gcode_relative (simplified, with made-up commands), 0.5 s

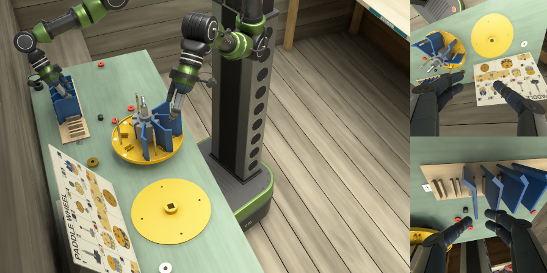R 539 -256 148, -39 -2 -92, -26 -96 13, 22, tips 0 -20 145, 12 19 147, -12 19 147. L 445 300 392, 26 -23 -94, 64 77 0, 52, tips 0 35 145, 12 -34 146, -12 -34 147. Base. Camera 978 1082 1230, -45 -54 -71, -77 64 -1

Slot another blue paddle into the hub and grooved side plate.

T1 G91 G1 X1.3 Y0.8 Z-30.3 A0.1 B0.0 C-0.5 S16.0
T1 M100 (thumb) 0.0 2.3 -1.3
T1 M100 (index) 0.0 -2.1 -0.5
T1 M100 (middle) 0.0 -1.7 -0.4
T2 G91 G1 X0.4 Y-0.1 Z-0.1 A0.0 B0.0 C0.0 S52.5
